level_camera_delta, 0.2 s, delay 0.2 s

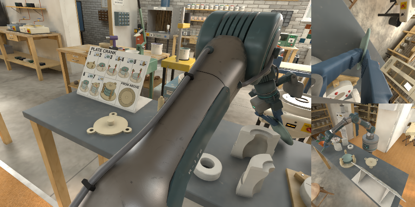R 509 357 578, 58 81 4, 81 -58 5, 3. Base. Camera 1316, 3 46 89, 100 -6 0

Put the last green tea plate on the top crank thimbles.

R494464501501497501497 B500500500
